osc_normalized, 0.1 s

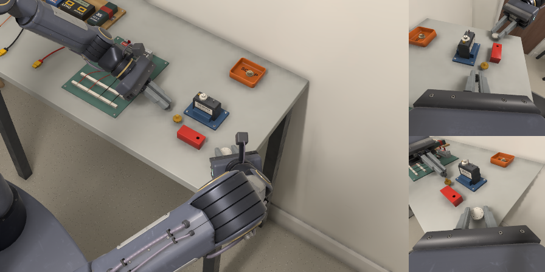R 597 -19 24, 38 74 -55, 89 -46 0, 30. L 570 192 34, 37 -73 -57, -89 -46 0, 7. Camera 24 -586 1174, 39 45 -80, 77 -63 3

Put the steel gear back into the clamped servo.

[0.000, 0.000, 0.000, 0.000, 0.000, 0.000, 0.99, 0.018, -0.018, 0.128, 0.000, 0.000, 0.000, 1.00]
